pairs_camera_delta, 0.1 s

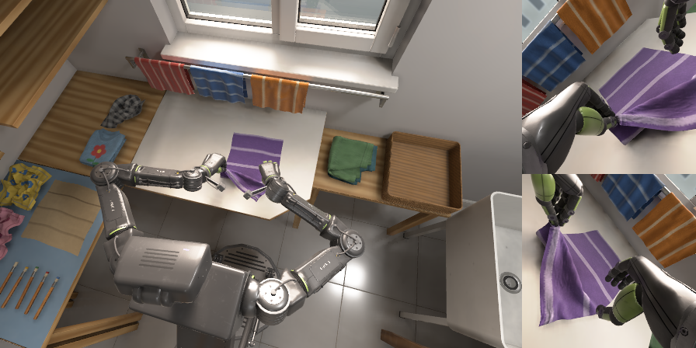R 21 13 1089, 3 25 97, -25 -94 25, 46, tips 14 16 124, 21 78 125, 4 77 125, -13 77 122, -28 79 109. L -163 -27 1127, 15 20 97, -38 92 -13, 0, tips 15 -43 124, 17 -55 126, 3 -51 126, -13 -47 121, -27 -49 109. Base. Camera 1887, -7 -39 -92

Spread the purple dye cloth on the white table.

R: position x=-11 y=+10 z=-4 rotation rx=-2.5 ry=-2.2 rz=-6.0 grip=-1 thumb thumb_x=+1 thumb_y=+1 thumb_z=+0 index index_x=+0 index_y=+0 index_z=+0 middle middle_x=+0 middle_y=+0 middle_z=+0 ring ring_x=+0 ring_y=+1 ring_z=+0 little little_x=+0 little_y=+1 little_z=+0 | L: position x=+0 y=+0 z=+0 thumb thumb_x=+3 thumb_y=-26 thumb_z=-13 index index_x=+3 index_y=+17 index_z=-6 middle middle_x=+2 middle_y=+9 middle_z=-4 ring ring_x=+0 ring_y=+0 ring_z=+0 little little_x=+0 little_y=-1 little_z=+0 | base forward=+0 left=+0 turn_left=+0.0
